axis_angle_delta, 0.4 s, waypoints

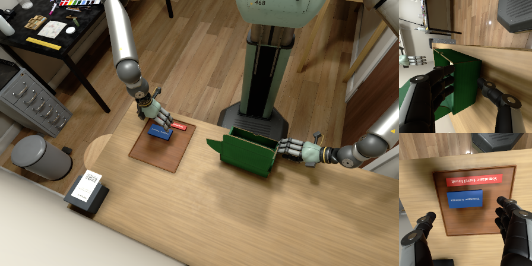R 490 -401 930, -2 0 -100, 9 100 -1, 117, tips 0 -68 145, 23 67 147, 0 66 147, -23 67 147. L 480 148 882, -11 -83 -55, 9 55 -83, 43, tips 0 31 145, 23 -29 147, 0 -29 147, -23 -29 147. Base. Camera 915 12 1774, -43 -22 -88, -29 95 -9

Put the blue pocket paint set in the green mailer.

right position: -0.1 -0.2 -6.0; rotation: -0.97 0.21 -0.14 0.2; gripper: 11.8; thumb: 0.0 0.0 0.0; index: 0.0 0.0 0.0; middle: 0.0 0.0 0.0; ring: 0.0 0.0 0.0
left position: -0.2 0.0 -0.9; rotation: 0.97 0.19 0.12 1.4; gripper: 2.7; thumb: 0.0 0.0 0.0; index: 0.0 1.2 -0.2; middle: 0.0 0.9 -0.1; ring: 0.0 0.5 0.0
base: 0.0 0.0 0.0
